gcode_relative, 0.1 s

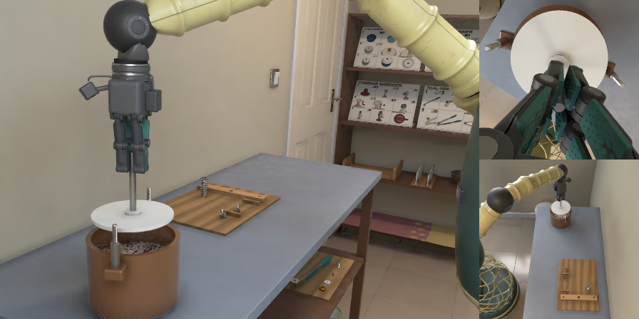R 770 283 270, 0 0 -100, 23 -97 0, 5. Base. Camera 338 980 484, 31 -92 -24, -94 -33 4

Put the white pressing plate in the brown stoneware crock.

G91 G1 X0.5 Y0.3 Z-9.5 A0.0 B0.0 C0.0 S0.0
